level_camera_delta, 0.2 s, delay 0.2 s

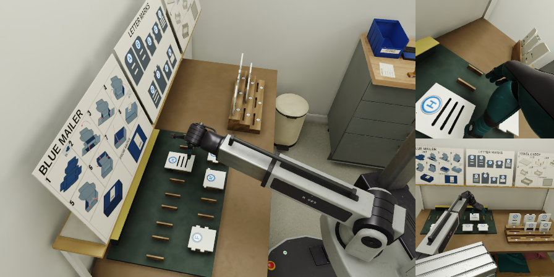R -39 1035 881, -12 99 3, 18 -1 98, 93, tips 15 -10 122, 21 104 119, 4 106 123, -13 106 119, -28 102 98. Base. Camera 1139, 2 75 67, 100 -3 0

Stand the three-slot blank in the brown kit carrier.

R436531477497499489500t500500500i501500500m500499500r500500500l500500501 B500500500
